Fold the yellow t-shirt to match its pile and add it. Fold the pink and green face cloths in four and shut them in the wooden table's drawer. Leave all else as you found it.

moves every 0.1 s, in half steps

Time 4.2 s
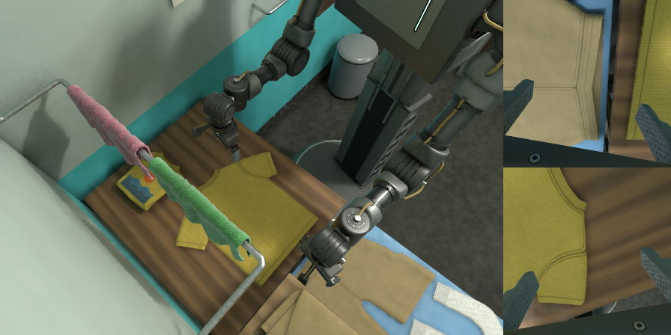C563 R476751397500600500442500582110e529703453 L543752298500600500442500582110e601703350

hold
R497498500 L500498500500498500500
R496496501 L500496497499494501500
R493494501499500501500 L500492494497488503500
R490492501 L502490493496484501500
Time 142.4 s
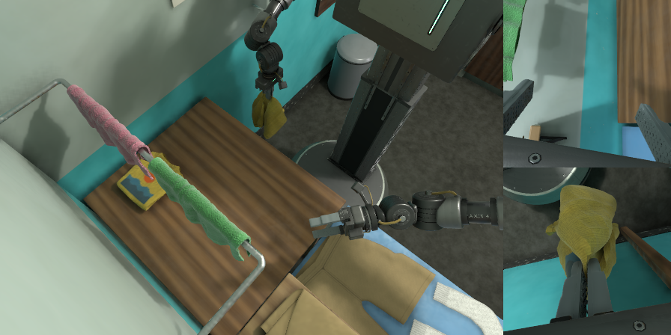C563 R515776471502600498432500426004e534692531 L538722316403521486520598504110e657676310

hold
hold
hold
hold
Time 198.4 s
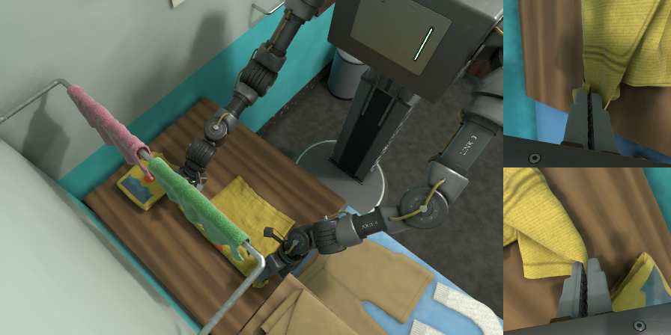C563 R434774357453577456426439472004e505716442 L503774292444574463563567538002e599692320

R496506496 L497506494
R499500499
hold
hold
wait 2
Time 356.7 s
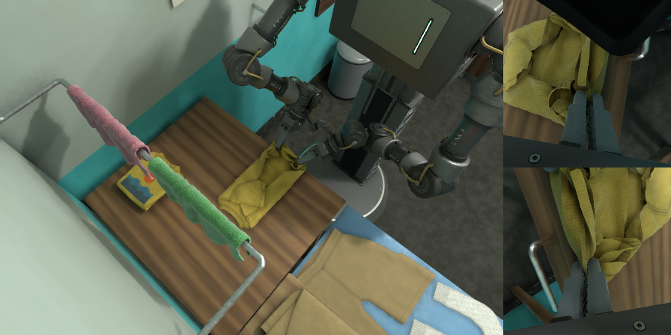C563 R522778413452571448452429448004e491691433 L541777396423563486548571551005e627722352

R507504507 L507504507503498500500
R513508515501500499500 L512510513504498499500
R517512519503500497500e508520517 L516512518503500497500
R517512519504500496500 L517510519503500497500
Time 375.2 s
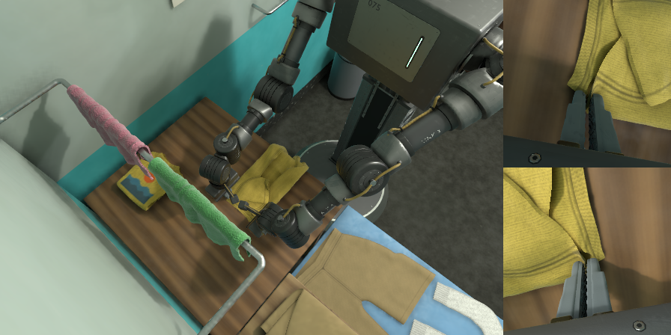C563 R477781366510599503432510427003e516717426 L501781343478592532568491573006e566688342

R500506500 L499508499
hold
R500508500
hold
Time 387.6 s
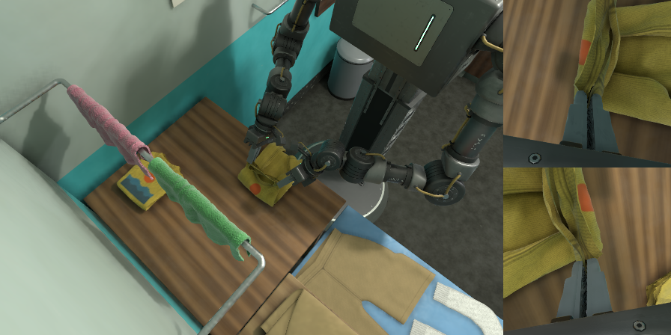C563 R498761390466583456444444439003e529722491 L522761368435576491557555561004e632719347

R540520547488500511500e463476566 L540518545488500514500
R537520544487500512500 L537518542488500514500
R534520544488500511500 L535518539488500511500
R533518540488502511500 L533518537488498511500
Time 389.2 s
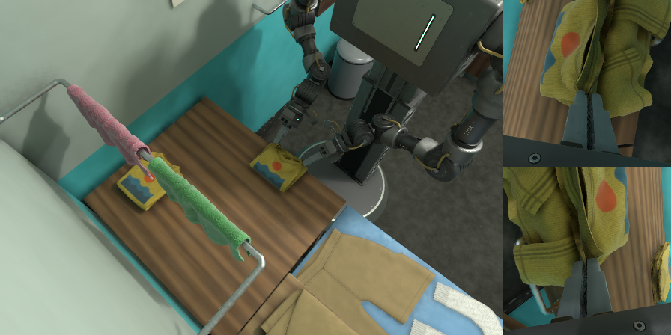C563 R521776416447555435463416459003e542716517 L545776394417550473537584540003e643725369

R507508510496502504500 L507506507
R503504503499500501500 L503502503499500501500
hold
hold
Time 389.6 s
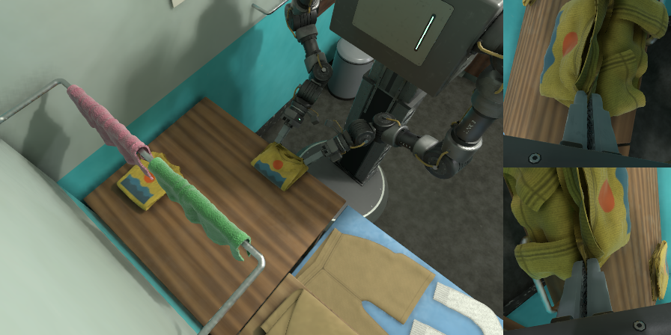C563 R522777417446553434464415461003e544716518 L546776395417548472536585539003e643725371

hold
hold
L500500500
hold
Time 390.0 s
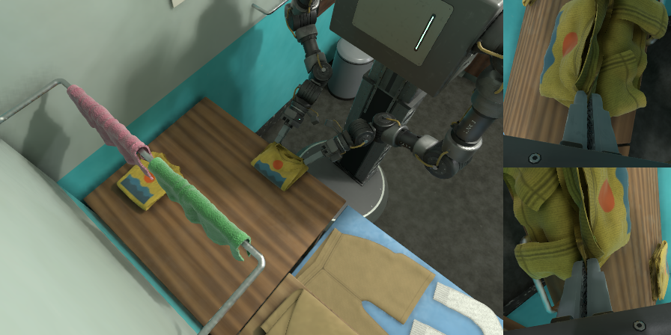C563 R521777417446553434464415461003e544716518 L546776395417548472536585539003e643725371

hold
hold
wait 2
R491492490504500496500 L491492490504500496500
R481484479510500491500 L481486476510500491500
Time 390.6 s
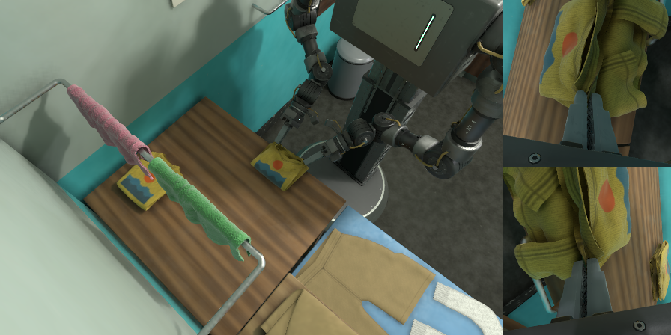C563 R521777417447554435463416460003e543716517 L545776394417549473537584540003e643725370

R476480470512500489500 L476482470512500489500
R476482470512500489500e466504480 L476484470512500489500
R477482472512500489500 L477482472512500489500
R477482475513500488500 L477482472513500488500
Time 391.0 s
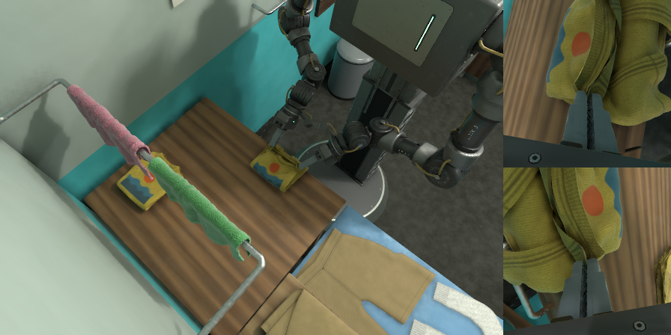C563 R516773411452564440457423453003e536717513 L540772388422558478543577547003e641724361

R477482475513500488500 L477482472513500488500
R479482476512500489500 L480484475512500489500
R487488482 L487490482
hold
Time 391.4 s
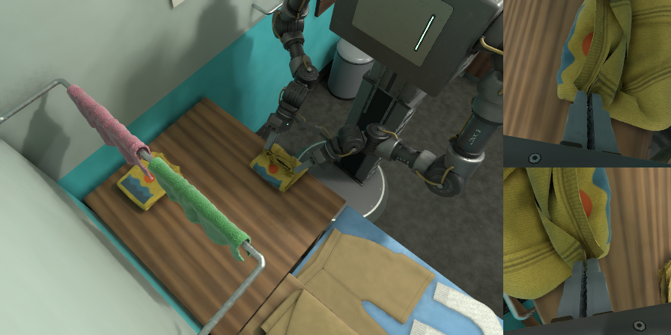C563 R511770406456572446451430447003e532718509 L536769383426565482549570553003e638722355

hold
hold
hold
hold
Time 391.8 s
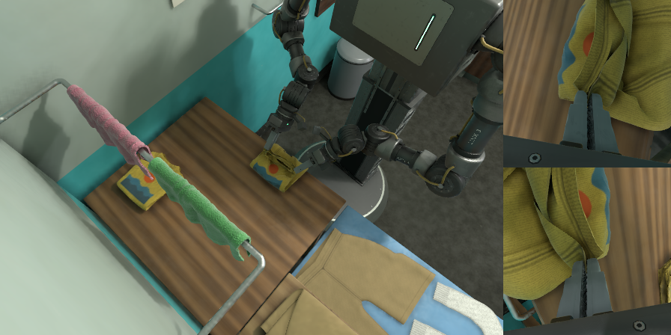C563 R512770406456571445452430447003e532718509 L536769383426565482549570553003e638722355

hold
L499500501
hold
L500500500
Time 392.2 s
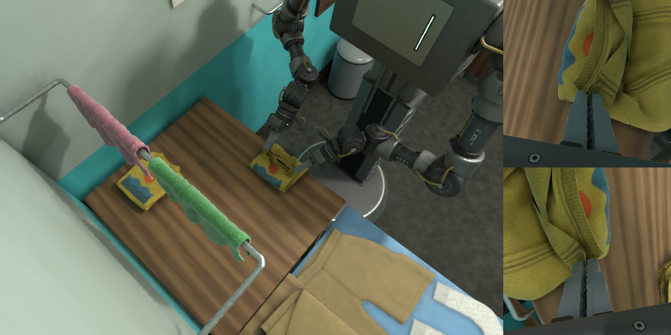C563 R512770406456572445452430447003e532718509 L536769383426565482549570553003e638722355

hold
R500498500
R500490500e496488501 L500490500e496488496
R500474500e496472501 L500474500e496472496
R500458500e499460501 L500458500e499460499
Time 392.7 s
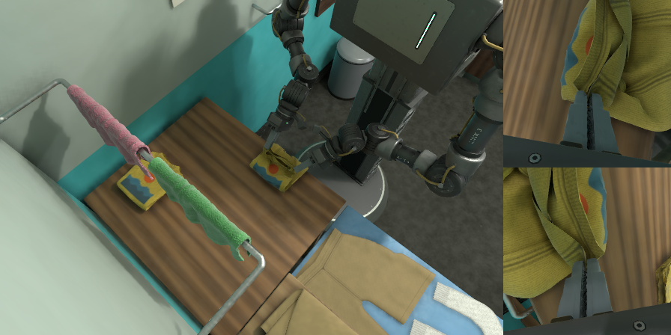C563 R512767406456571445452430447003e531716509 L536767383426565482548570553003e638719354

R500450500e501456501 L500450500e500456500
R500448500e501456501 L500448500e500456500
R500454500e500456500 L500454500e500456500
R500468500e499456501 L500468500e500458500
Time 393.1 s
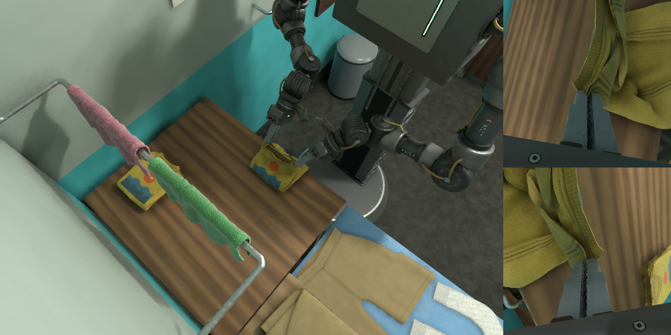C563 R512756406456572445451430447003e531706509 L536756383426565482549570553003e638710354

Re499474501 L500486500
hold
R500500500
hold
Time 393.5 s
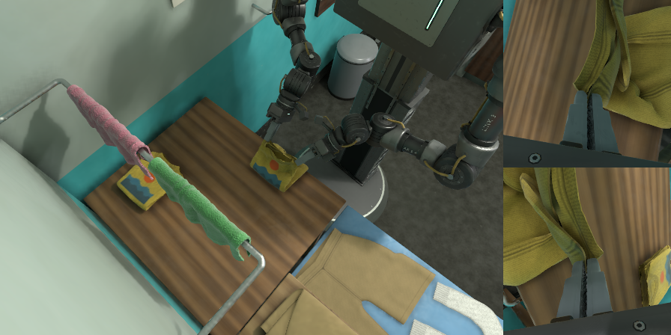C563 R511755406456571445452430447003e531703509 L536754383426565482549570553003e638706354

hold
R488488484506500495500 L488488484506500495500
R476478470511500488500 L476478470512498489500
R468476461514500485500 L468474464515498487500
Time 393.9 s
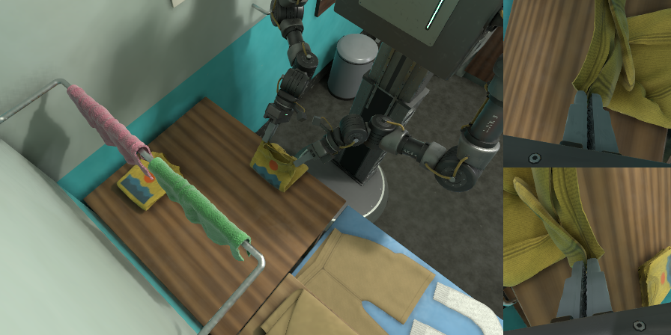C563 R509752403459575448449434445003e528703505 L534752380428568484551566556003e636705351

R468480461515498487500 L467478463515500487500
R471480462513498488500 L468480461512500486500
R472482463513500488500 L474482465512500486500
R471486464513500488500 L472484466513500488500
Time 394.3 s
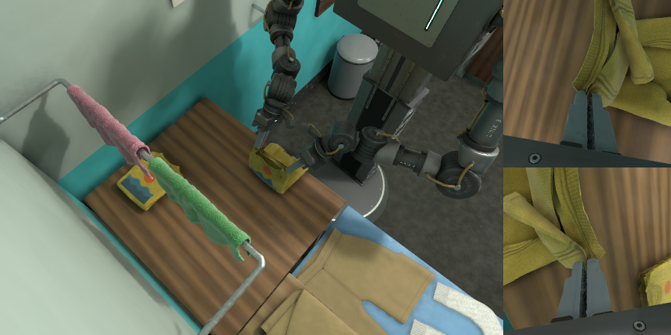C563 R502748395467583456443445439003e525705497 L527748372436576491556555562003e633704347

R471490467513500488500 L474490465513500488500
R471496467513500488500 L472496466515502487500
R469498466513500488500 L471500464512502486500
R468500464510500491500 L471502464511500488500
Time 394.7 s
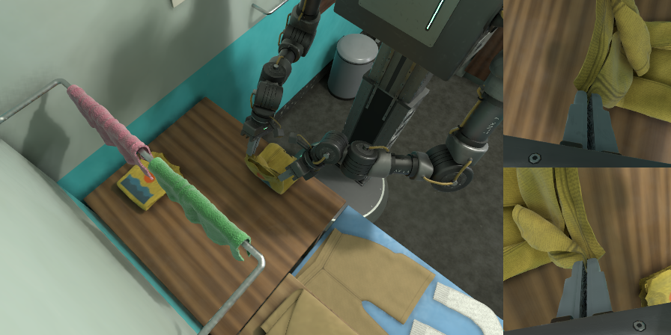C563 R496747388475590464439456434003e540710478 L521747365443582498561544566003e627705352

R468504464509500492500 L468502464508500490500
R466504466509500495500 L469506466507500493500
R469506463506500495500 L468506464506500495500
R468508461506500495500 L469510463506500495500
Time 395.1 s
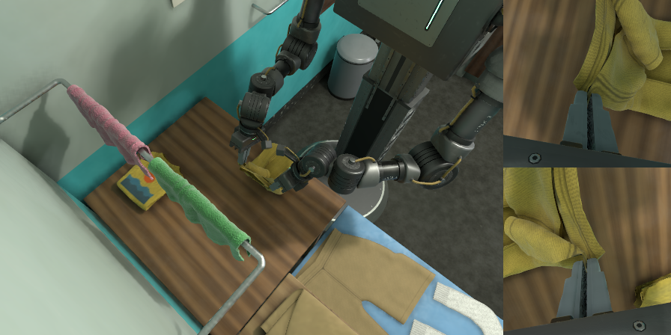C563 R489748380479593470437464432003e538709463 L514748357447585503563536569003e617703353

R468512461506500495500 L468512461506500495500
R467514463506500495500 L467516463506500495500
R468518464506500495500 L468518464506500495500
R468522464506500495500 L468520464506500495500
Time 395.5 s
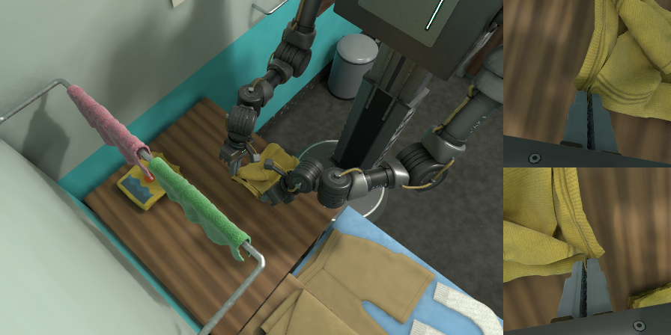C563 R482752372484595474435470430003e531705452 L507751349451587507564531570003e607698349

R469522466504500496500 L471522464506500495500
R480512478503500497500 L481514476
hold
hold
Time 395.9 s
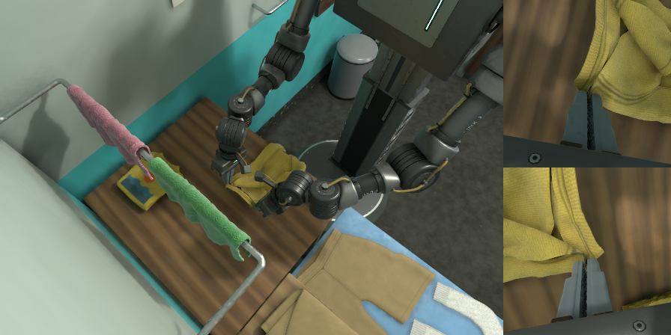C563 R477755367486596476435473429003e525702446 L502754344453588510565527571003e600694347

hold
R501500501
hold
hold
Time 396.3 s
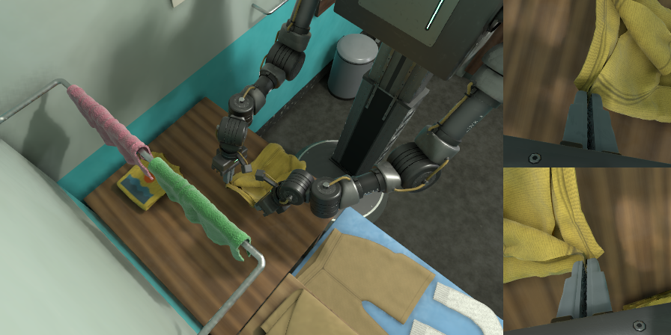C563 R478755368486596476435473429003e525702447 L503754345453588509565527571003e601694347

hold
hold
hold
hold
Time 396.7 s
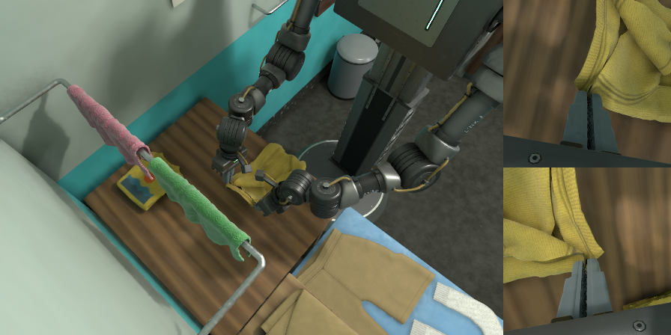C563 R478755368486596476435473429003e525702447 L503754345453588509565527571003e601694347

hold
hold
hold
R501490501 L500490503
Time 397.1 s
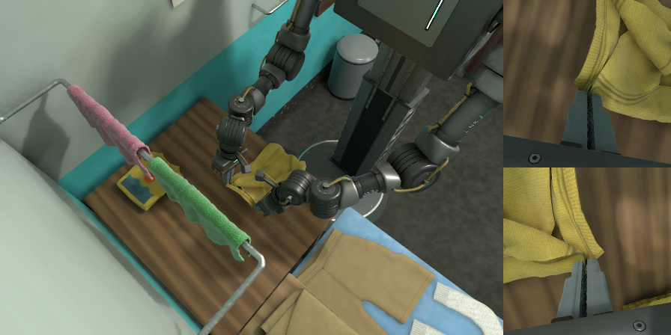C563 R478755367486596476435473429003e525702447 L503754344453588509565527571003e601694347

R500480503501500501500 L500480503499500499500
R501476504 L501476504
R504478507 L504476507500502500500
R509478510497500503500 L508476512499502501500
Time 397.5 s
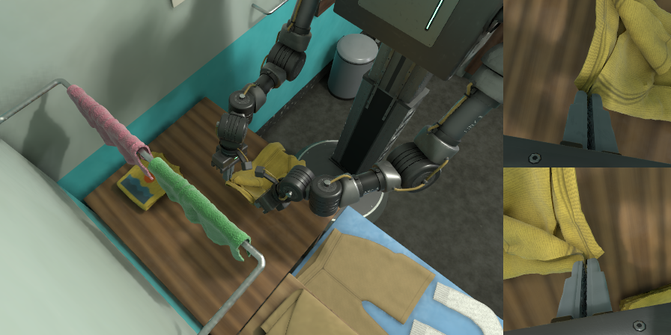C563 R478751368485596477435473429003e527702447 L503750346453588509565528571003e601694347

R513476515496500504500 L512474516497500503500
R519474524496500504500 L519476524496500504500
R524476530496500504500 L524478530496500504500
R528482531496500504500 L527482533496500504500
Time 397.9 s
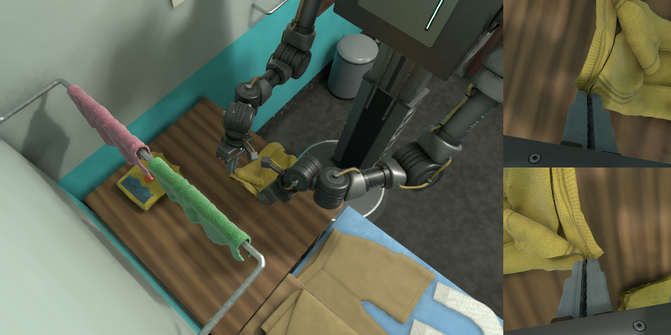C563 R482745373482595473436468430003e532705452 L507745350451587506564531570003e605698350

R528488534496500504500 L528486534496500504500
R528494534494500505500 L528492534494500505500
R528496534493500507500 L528496534491500508500
R529498536491500508500 L531498537491500508500
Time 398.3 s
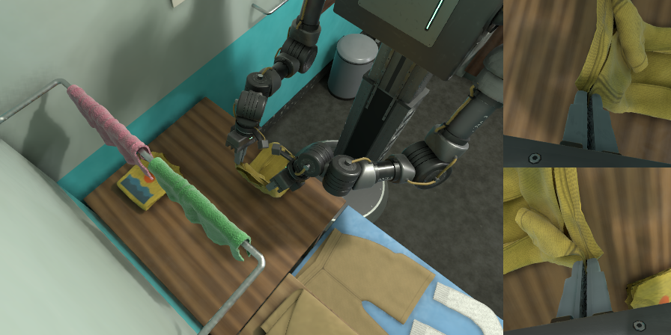C563 R488744380478593469437463432003e538708462 L513743357447585502563537568003e614702353

R531498537491500508500 L532498539491500508500
R531498537491500508500 L531498537491500508500
R529498536491500508500 L531498534490502509500
R529502533491498508500 L529502533491502511500
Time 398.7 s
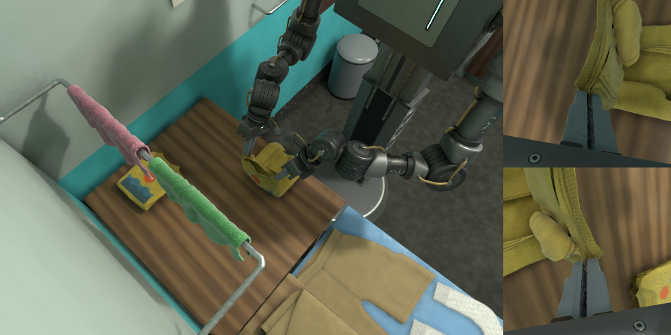C563 R495743388472589463440454435003e538710478 L519742365442582496561546565003e625704351

R527506530491498508500e452486584 L527506533492500510500
R525512528491500508500e429474580 L524512530492500510500
R525518528490500507500e411464569 L523516528492502510500
R525522528490500507500e406458555 L525522528492502510500
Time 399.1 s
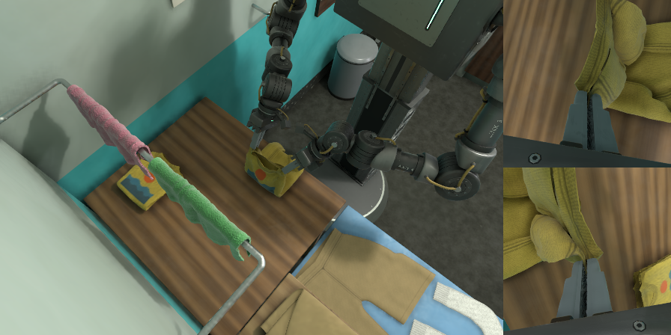C563 R500745394467584457443446438003e523704495 L525744372437577492558553562003e631702344

R525526528490500507500 L524524527492500510500
R527528530491500508500 L526526525491500508500
R524526530492500510500 L524526527491500508500
R524526530492500510500 L524526527490500509500
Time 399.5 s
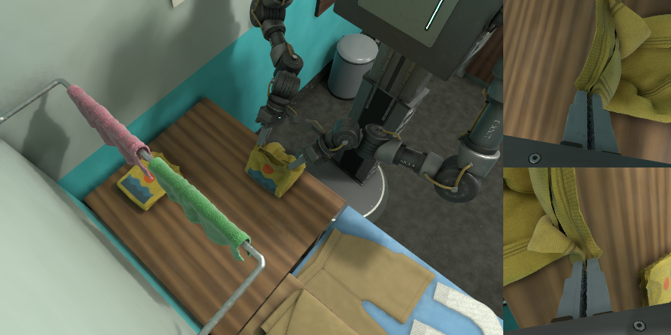C563 R506751400463579452446439441003e513699500 L530750377432573489555560558003e632702343

R523526528490500509500 L524524527490498509500
R523530528490500509500 L524528527490498509500
R521532527490500509500 L523530525490500509500
R523532525490500509500 L523532525488500511500
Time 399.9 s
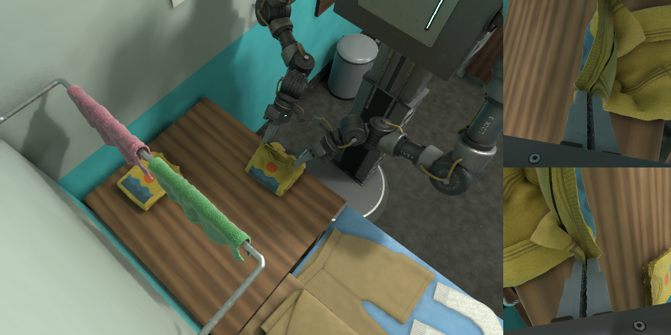C563 R510757406458573446451432446003e518700505 L535756383427567483550568553003e633704349

R521530524490500509500 L521532524490500509500
R515520516 L513520515494498505500
R504508507497500503500
R500500500 L499500499500500500500
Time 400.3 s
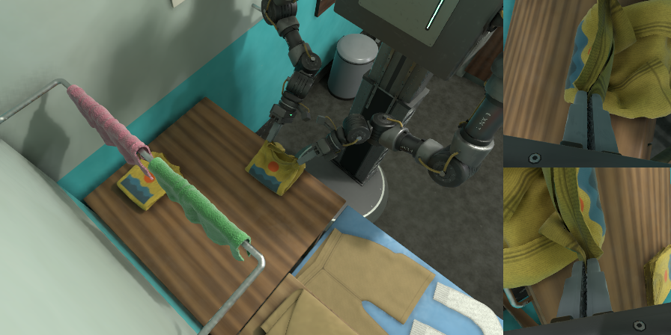C563 R513761410455568443454427449003e523701508 L538760387424562480547573550003e634707355

R499500499
hold
hold
hold
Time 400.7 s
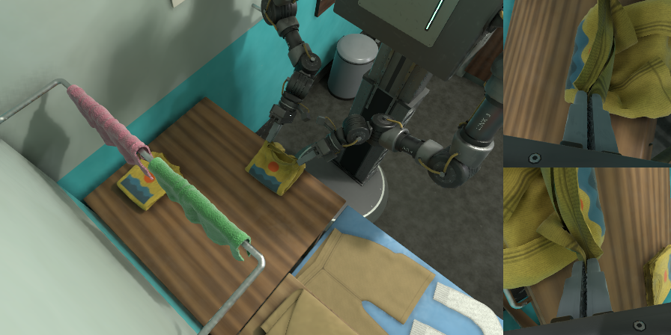C563 R513761409454568442454427450003e523701508 L538760386424562480547573550003e634706355

L503500500
R500500500
L500500500
hold
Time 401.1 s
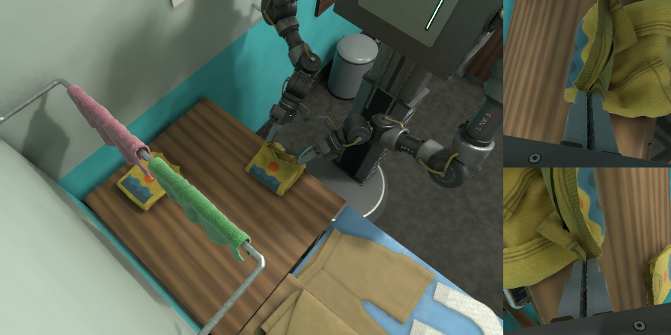C563 R513761409455568442454427450003e523701508 L538760386424562480547573550003e635706355

hold
R507506507497502503500 L507506507496500504500
R515512514493502507500 L513512515494500508500e502506523
R520514519491502508500 L519514521491500511500e504508529
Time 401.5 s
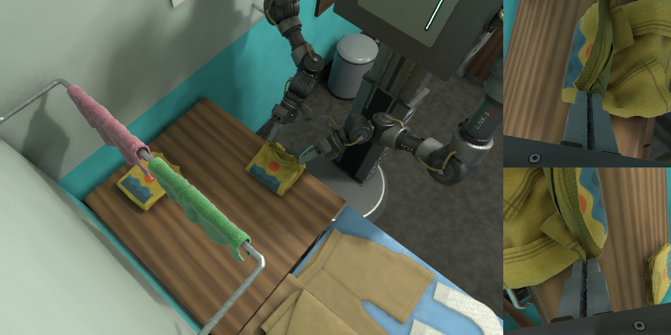C563 R515763411452565441456424452003e525701508 L540762388422559478544576548003e635707357

R519512518491500508500 L517514519491500508500
R511508512 L509510513494500505500
hold
hold
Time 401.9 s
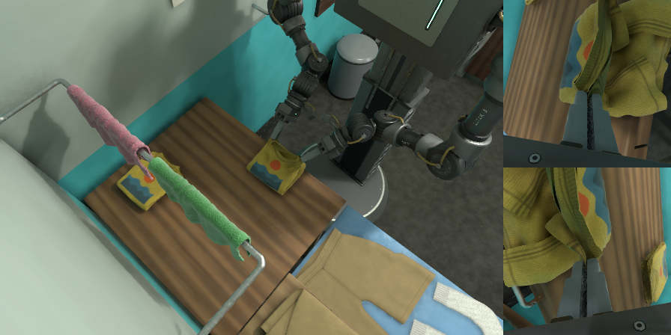C563 R517764413450562439458421455003e528702510 L542763390420555476541579545003e636708361

hold
hold
hold
hold
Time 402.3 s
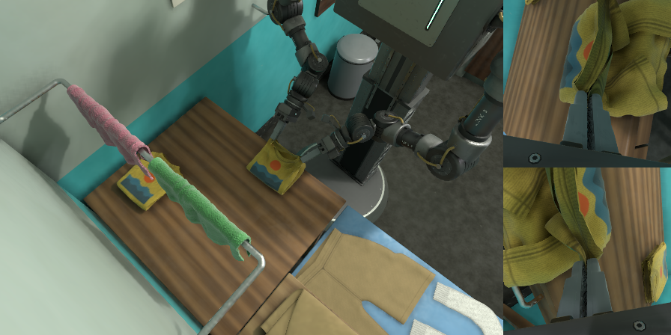C563 R517764413450562439458421455003e528702510 L542763390420555476542579545003e636708361

R500500500
R500502500
R500510500e497510497 L500508500e500510500
R500524500e497526497 L500524500e500526500
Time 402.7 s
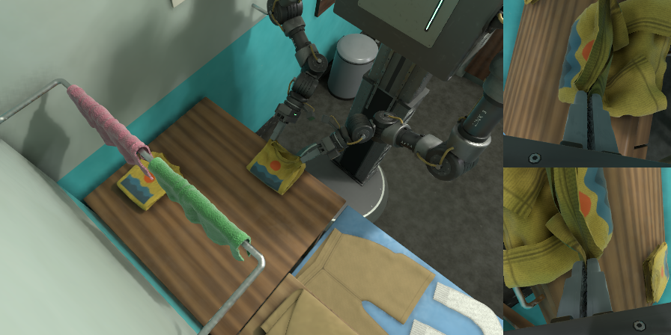C563 R517766413450562439458421455003e528702510 L542765390420555476542579545003e636709361

R500538500e499540499 L500538500e500540500
R500542500e501544499 L500542500e500544500
R500536500e500540500 L500536500e500540500
R500522500e500524500 L500522500e500524500
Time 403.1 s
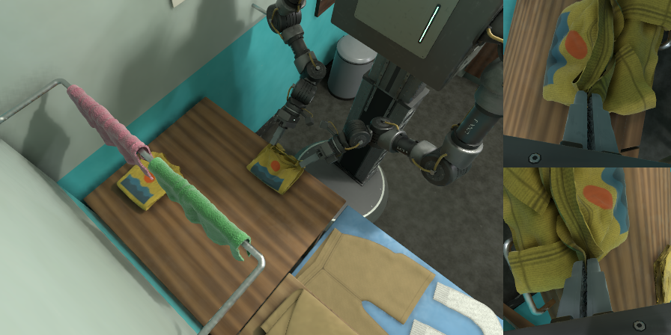C563 R517774413450562439458421455003e528711510 L542773390420556476542579545003e636717361

hold
hold
hold
hold
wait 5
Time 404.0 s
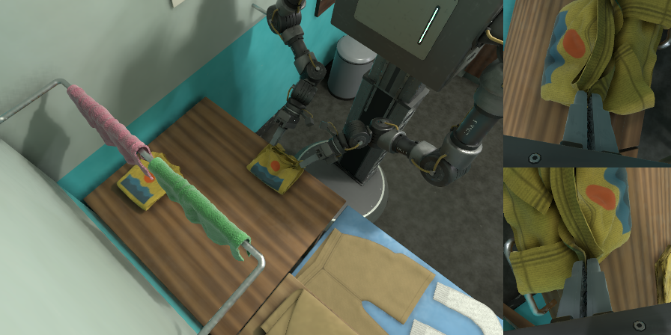C563 R517774413450562439458421455003e528712510 L542773390420555476542579545003e636718361

R505504506496500504500 L507504505497500503500
R511506512493500507500 L511508509493500507500
R513508515490500509500 L513510515490500509500
R513508515490500509500 L513510515490498509500
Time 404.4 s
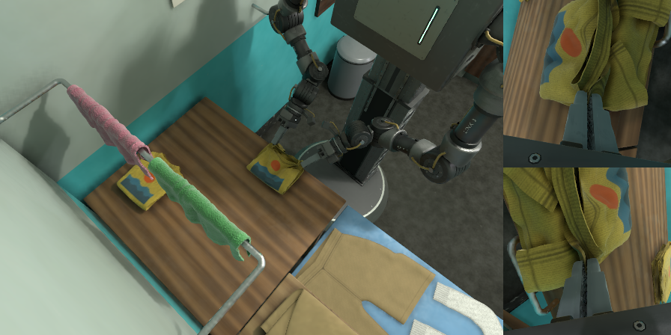C563 R519775415448557436461418458003e531712511 L544775392418551474538582541003e637719365

R512510513491500508500 L512510513491498508500
R511508512491500508500 L512510511493500507500
R507506507 L508504509494500505500
R503502503
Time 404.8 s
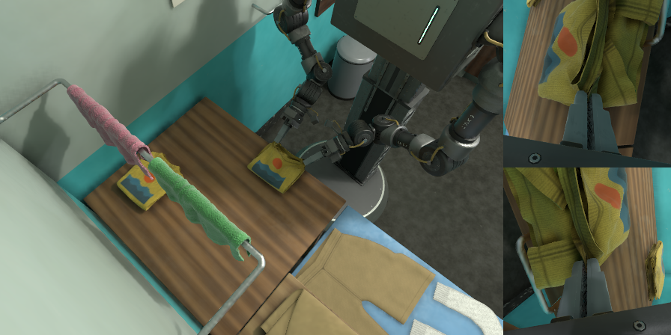C563 R521777417445550433466414463003e534713511 L546776394416545471534587537003e638720370

hold
hold
hold
hold
